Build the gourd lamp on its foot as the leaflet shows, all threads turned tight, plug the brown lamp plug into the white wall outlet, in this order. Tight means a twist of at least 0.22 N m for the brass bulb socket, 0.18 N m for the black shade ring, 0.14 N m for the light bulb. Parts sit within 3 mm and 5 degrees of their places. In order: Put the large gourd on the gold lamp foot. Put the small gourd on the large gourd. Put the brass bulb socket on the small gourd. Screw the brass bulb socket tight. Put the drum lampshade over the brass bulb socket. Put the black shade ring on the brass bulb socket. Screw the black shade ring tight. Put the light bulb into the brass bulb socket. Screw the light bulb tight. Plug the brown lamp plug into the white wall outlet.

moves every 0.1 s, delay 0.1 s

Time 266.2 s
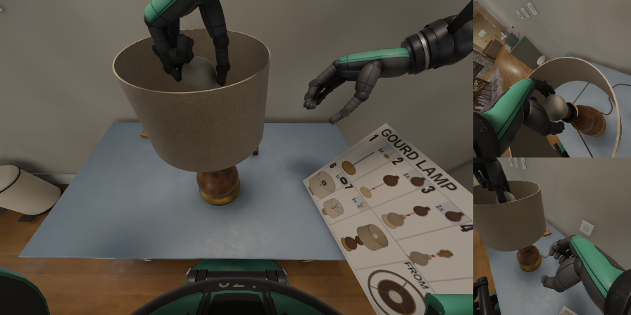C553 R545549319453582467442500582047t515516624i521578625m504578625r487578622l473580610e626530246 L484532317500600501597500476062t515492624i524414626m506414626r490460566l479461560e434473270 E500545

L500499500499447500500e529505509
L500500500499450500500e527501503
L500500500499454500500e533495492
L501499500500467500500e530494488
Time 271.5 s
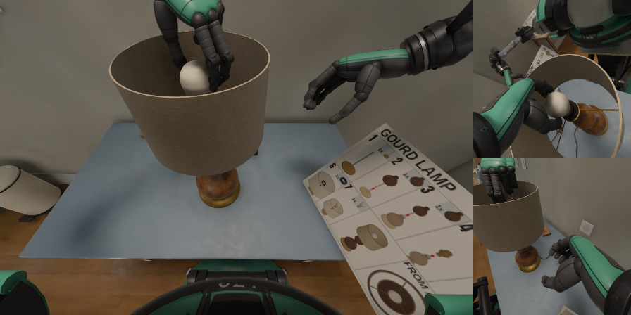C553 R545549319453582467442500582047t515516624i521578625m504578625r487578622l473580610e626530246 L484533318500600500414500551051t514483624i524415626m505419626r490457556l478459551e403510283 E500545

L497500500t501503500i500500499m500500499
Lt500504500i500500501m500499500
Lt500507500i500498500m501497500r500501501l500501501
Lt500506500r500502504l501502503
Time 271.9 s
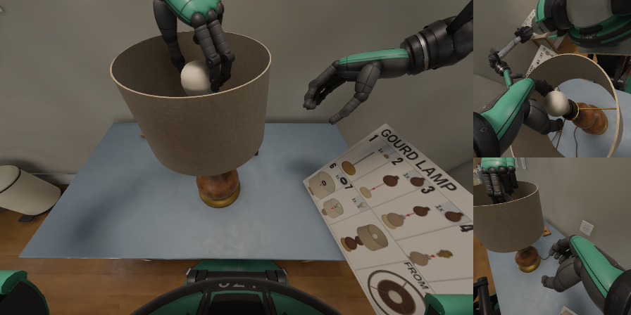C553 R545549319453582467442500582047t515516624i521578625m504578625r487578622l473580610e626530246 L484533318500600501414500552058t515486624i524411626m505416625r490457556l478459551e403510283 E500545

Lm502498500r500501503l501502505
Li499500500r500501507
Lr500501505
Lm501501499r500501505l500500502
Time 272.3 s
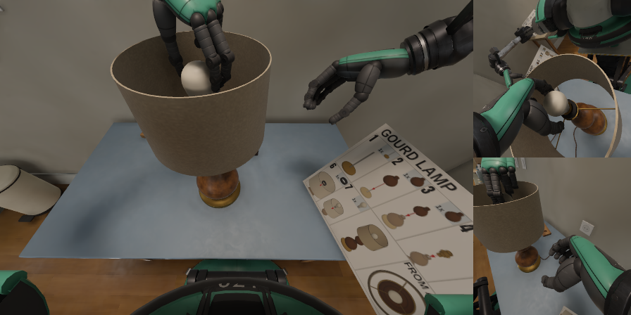C553 R545549319453582467442500582047t515516624i521578625m504578625r487578622l473580610e626530246 L484533318500600500414500552065t515491624i524410625m506413626r490459562l479461556e404510283 E500545

Lr500500502
L500499499500499500500r500500502l500500502
L500499497500494500500
L501499495500489500500i500501500m500502500l501500502
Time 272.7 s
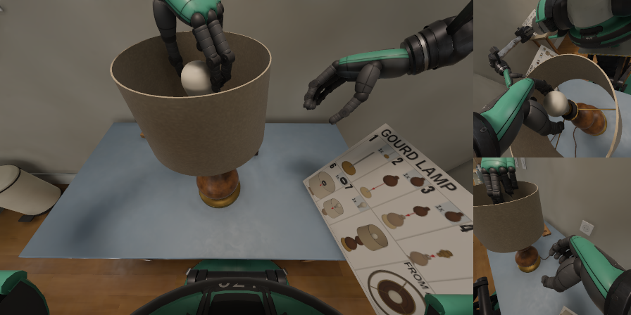C553 R545549319453582467442500582047t515516624i521578625m504578625r487578622l473580610e626530246 L484533318500600500414500551065t515492624i523410626m507413625r490460566l478461558e404510283 E500545

L501500494500484500500i500503500
L502500494500480500500i500504500m499501501e484496485
L502499496500468500500i500504500e480493479
L502499498500457500500e476492473
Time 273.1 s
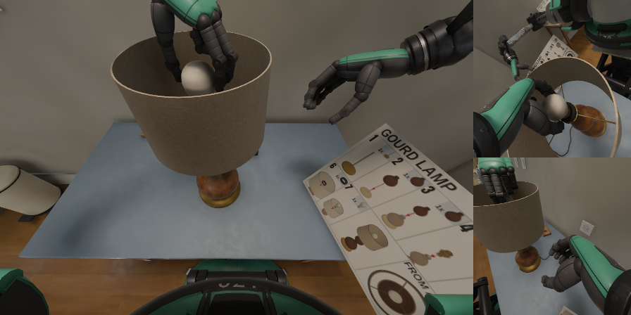C553 R545549319453582467442500582047t515516624i521578625m504578625r487578622l473580610e626530246 L484533316499600500404500527062t515492624i523413626m506415625r490460566l479461559e399509279 E500545

L501499499500450499500
L500499499501449499500
L501499499501450500500e491481477
L502499500501454500500
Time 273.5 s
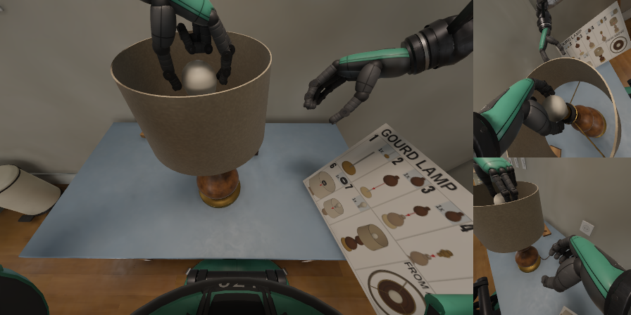C553 R545549319453582467442500582047t515516624i521578625m504578625r487578622l473580610e626530246 L485533315500600500409500458061t515492624i523415626m506415626r490460566l479461559e391505269 E500545

L502499500501471500500
L500500500500489500500
L499500501500498500500
hold
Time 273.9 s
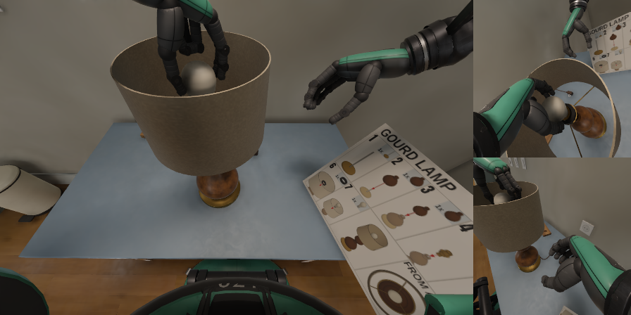C553 R545549319453582467442500582047t515516624i521578625m504578625r487578622l473580610e626530246 L485533315500600500429500429061t515492624i523415626m506415626r490460566l479461559e390500265 E500545

hold
L500499499t500497500i500502500m500503500
L500499498500501500500t500495500i500505500m500505500
L499500498t500495500m500505500
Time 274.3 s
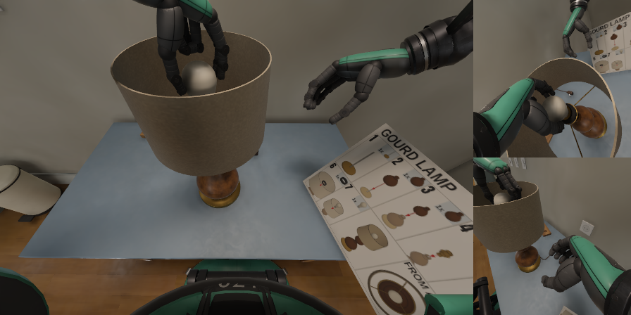C553 R545549319453582467442500582047t515516624i521578625m504578625r487578622l473580610e626530246 L485533315500600500429500429059t515490624i523416626m506416626r490460566l479461559e390500264 E500545

L498500499500501500500t500501500i500505500m500506500
Lt500501500i500505500m500501500
L499500499500502500500t500494500i500503500m500504499r500500499
L499500499500505500500t501486499i500506499m500507498r500500497l500500498
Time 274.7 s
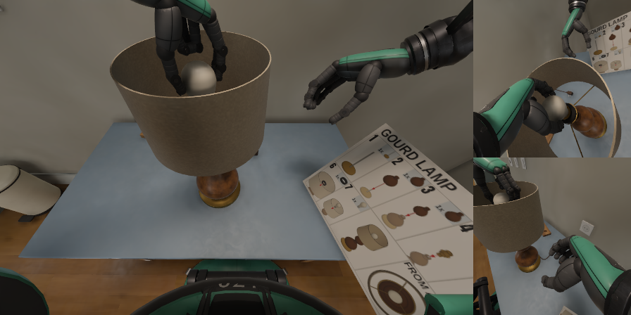C553 R545549319453582467442500582047t515516624i521578625m504578625r487578622l473580610e626530246 L485533315500600500428501430055t515489624i524420626m506418626r490460566l479461559e390500264 E500545

L499499500500508500500t501480498i499509499m500510498
L499499500500510500500m500510498r500500497l501500497
L499499500500511500500t499481497i499511499m500511498r500500497
Lt497482497i500512499r500500497l501499498
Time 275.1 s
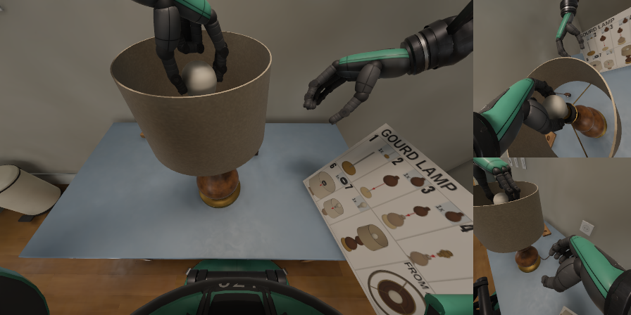C553 R545549319453582467442500582047t515516624i521578625m504578625r487578622l473580610e626530246 L485533315500600500421500439051t518486625i523419625m506420626r490460563l479461557e390502265 E500545

L500499499500503500500t495482497r500500497l500500498
Lt493482497r500500497l500500498
hold
L499499500500501500500r500499497l500499498
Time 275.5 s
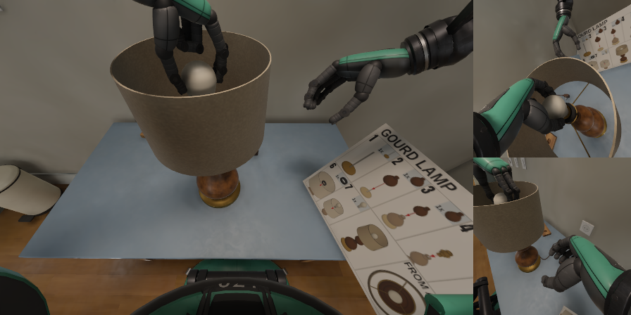C553 R545549319453582467442500582047t515516624i521578625m504578625r487578622l473580610e626530246 L485533315500600500418500442050t518486625i524420626m505420626r490460560l479461554e390503265 E500545

L499499500500503500500e500497498
L499499500500505500500e500499499
L499499500500508500500t493482497r500499499l500499499
L499499500500510500500
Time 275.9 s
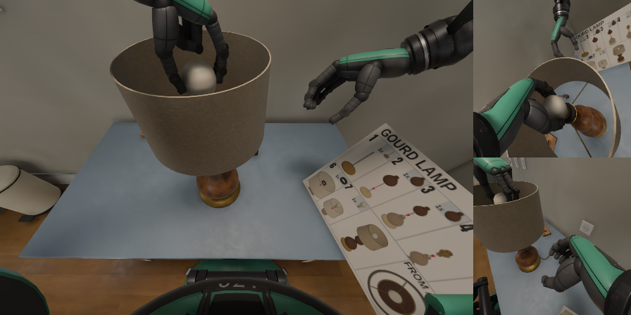C553 R545549319453582467442500582047t515516624i521578625m504578625r487578622l473580610e626530246 L484533315500600500416500446050t519486625i524421626m505420626r490459557l479460552e390502265 E500545

L499499500500508499500t492483497i499509499r500499499l500499499
hold
Lt491483497m501510498r499499499
hold
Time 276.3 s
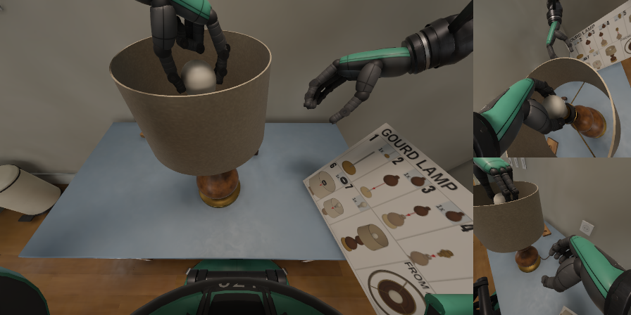C553 R545549319453582467442500582047t515516624i521578625m504578625r487578622l473580610e626530246 L485533315501600500412500452049t518485625i524421626m505420626r490458556l478458551e390503266 E500545

Lt492487498i500507499m501507498
Lt497496500i500502500m500503500r501500500
L499499501500502500500t500501500i500499500m500499500
Lt500501500i500499500m500499500
L499498500t500501500i500498500m500498500
L500495500t499502500i500498500m500498500
L500491500t499505500i499494500m500495500r500501502l500501501
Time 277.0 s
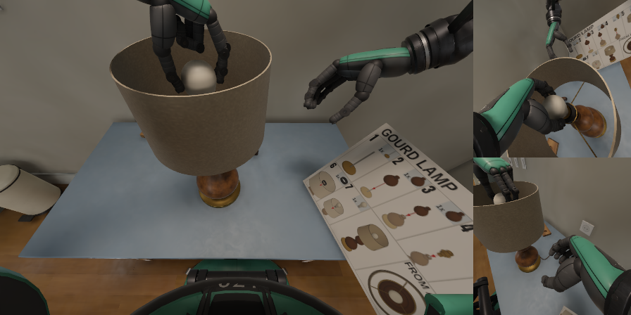C553 R545549319453582467442500582047t515516624i521578625m504578625r487578622l473580610e626530246 L484533315500600500411500454054t519488625i524419626m505418626r491458556l478458551e390503266 E500545

L500483499t498510500i499489500m501490500r500503503
L500475499t497511500i500490500m501490500r499501506l501502505
L500471499m501494499r499501504l500501504
L500472500r500501503l500501503e506488499
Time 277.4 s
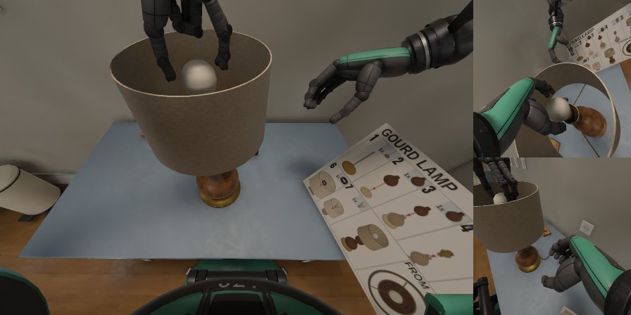C553 R545549319453582467442500582047t515516624i521578625m504578625r487578622l473580610e626530246 L484526315501600500411500454073t517497625i524408626m506409626r491460560l478460553e391501266 E500545

L500479500r500500502l500500502
L500486500r500500502
L500493500r500500502l501500502
L500497500r500500502
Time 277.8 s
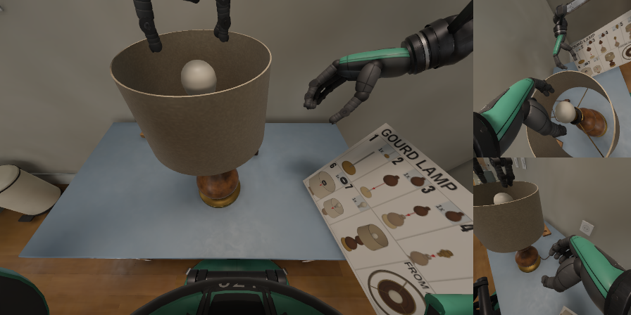C553 R545549319453582467442500582047t515516624i521578625m504578625r487578622l473580610e626530246 L484517315501600500411500454078t516500625i524407626m506407625r490460563l478461557e393498267 E500545

Ll500500502
Lr500499501
Lr500499501l500500501
Rt500497501i499504501m500496498r500499500
Rt500489501i497513501m501480488r500486494l500496500
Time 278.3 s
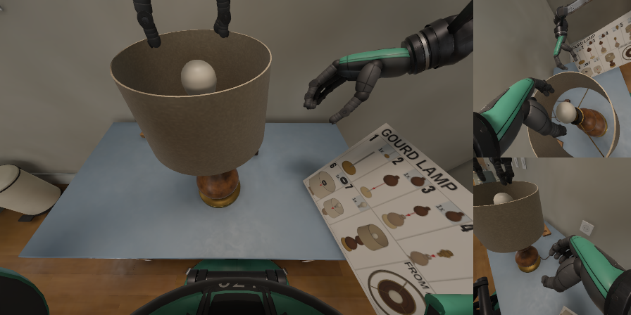C553 R545549319453582467442500582047t515516624i521578625m504577625r487578622l473580610e626530246 L484516315500600500411500454078t515500625i524407626m506407625r490460566l478461559e393498267 E500545

Rt500480500i495522500m501472472r502467476l503475491
Rt500477498i495522497m502473459r502466457l506459471
Rt501483498i498514497m500486465r505479455l506468458
Ri498505498m501495483r502494473l505486464
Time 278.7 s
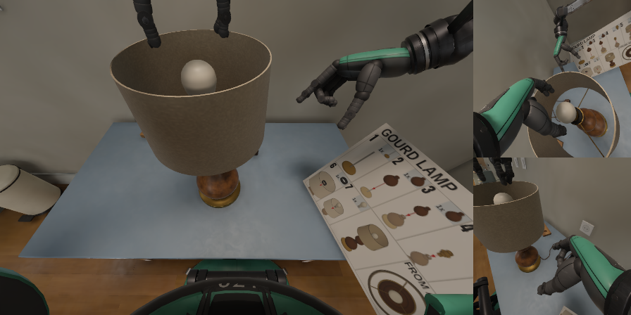C553 R545549319453582467442500582065t515493624i516602625m505545588r490542587l477544590e626530246 L484516315500600500411500454078t515500625i524407626m506407625r490460566l479461559e393498267 E500545

Rt500497499m501498493r500500488l500500481
Rm501500496l500501492
Ri500503499r499501497l500500496 L500499500500499500500
Rl501500497 L499495500
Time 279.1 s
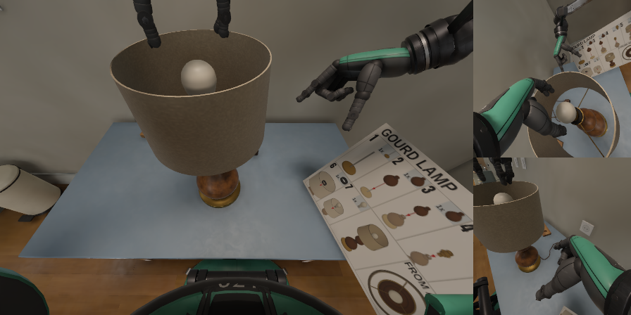C553 R545549319453582467442500582070t515488623i515603625m506543575r490540567l478539562e626530246 L484516315500600500411500454078t515500625i524407626m506407625r490460566l479461559e393498267 E500545

L497490500498498499500
L491483500497497498500
L485478500495496497500
L475477500494495496500
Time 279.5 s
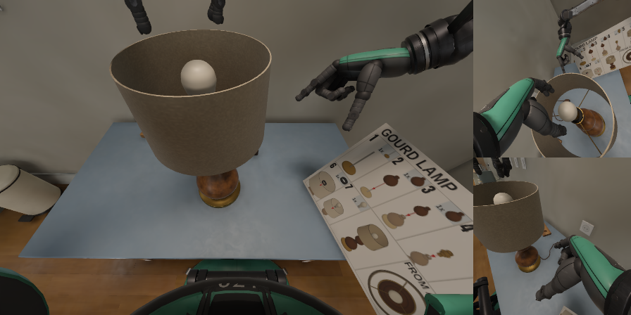C553 R545549319453582467442500582072t515488623i515606624m506544575r490540566l479539560e626530246 L482511315502600497413500451078t515500625i524407626m506407625r490460566l479461559e393497266 E500545

L467479501493494496500
L459487501492493495500e485508485
L454497501492492495500e482513483
L451507501492492495500e479519480
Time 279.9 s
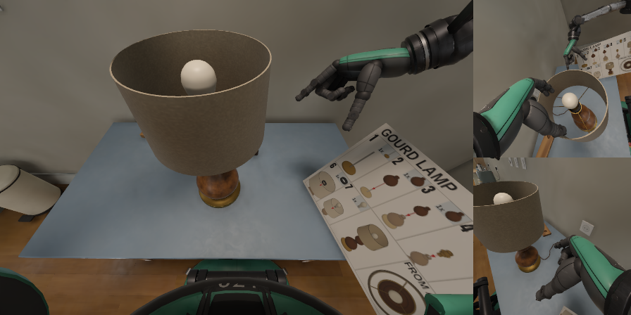C553 R545549319453582467442500582072t515488623i515606624m506544575r490540566l479539560e626530246 L468505315510599487418501443078t515500625i524407626m506407625r490460566l479461559e389499262 E500545

L451515501492493495500e479524480
L453522501492493494500e480526479
L455527501492492494500e482526478
L458532501492492494500
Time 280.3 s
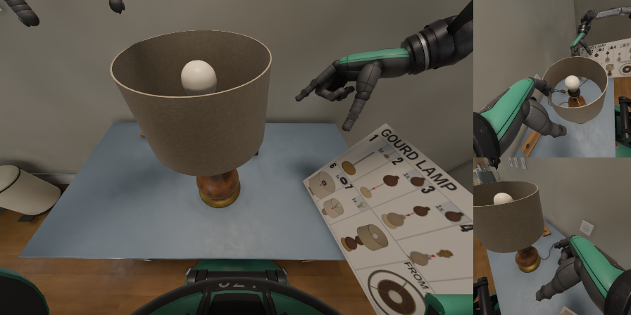C553 R545549319453582467442500582072t515488623i515606624m506544575r490540566l479539560e626530246 L448512315520595478425501434078t515500625i524407626m506407625r490460566l479461559e380509253 E500545

L461535501493493494500
L464539501493493494500
L468542501493492493500
L473544501493492493500
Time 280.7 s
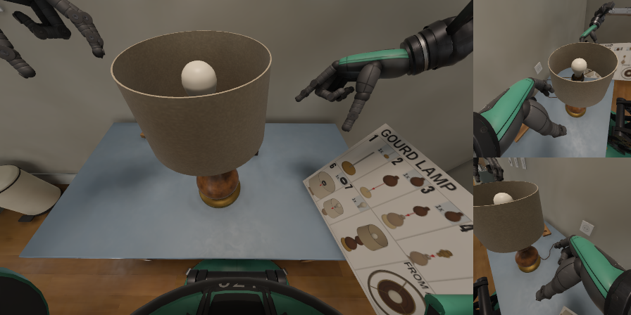C553 R545549319453582467442500582072t515488623i515606624m506544575r490540566l479539560e626530246 L433527316532590471433500426078t515500625i524407626m506407625r490460566l479461559e374520244 E500545

L478544500494493493500
L485539500495494494500
L490533500496495496500
L494523500498496497500
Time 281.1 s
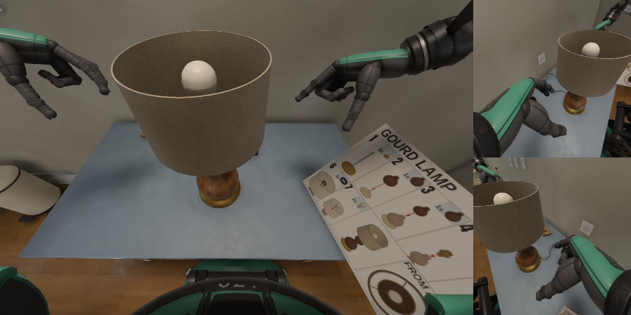C553 R545549319453582467442500582072t515488623i515606624m506544575r490540566l479539560e626530246 L425544316544584467441500420078t515500625i524407626m506407625r490460566l479461559e372528235 E500545

L497515500499498498500
L499506500
hold
L500500500500499500500
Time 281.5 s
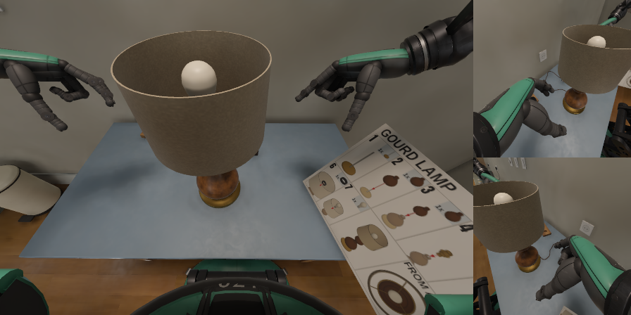C553 R545549319453582467442500582072t515488623i515606624m506544575r490540566l479539560e626530246 L424549316547582467443500418078t515500625i524407626m506407625r490460566l479461559e372530232 E500545

hold
hold
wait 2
Re501494499
Re501490499
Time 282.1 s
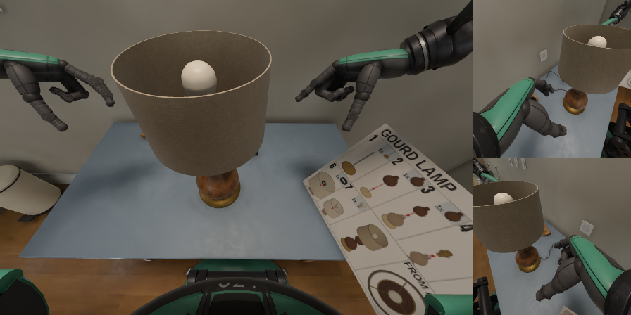C553 R545549319453582467442500582072t515488623i515606624m506544575r490540566l479539560e626530246 L424549316547582467443500418078t515500625i524407626m506407625r490460566l479461559e372530232 E500545

hold
Re500492498 Le500501500
hold
Re500490498 Le500501500
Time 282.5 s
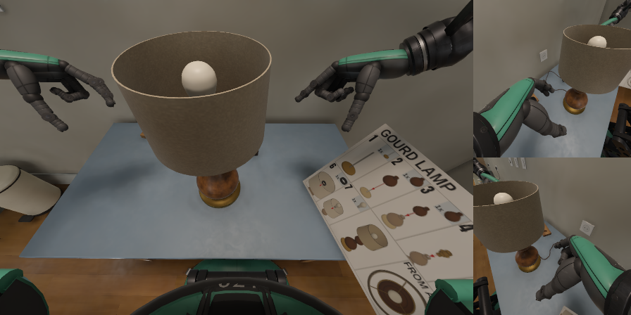C553 R545550319453582467442500582072t515488623i515606624m506544575r490540566l479539560e626527246 L424550316547582467443500418078t515500625i524407626m506407625r490460566l479461559e372530232 E500545

hold
Re499490498 Le500500501
R501501500500500499500
R501499500e499489498 Le500500501
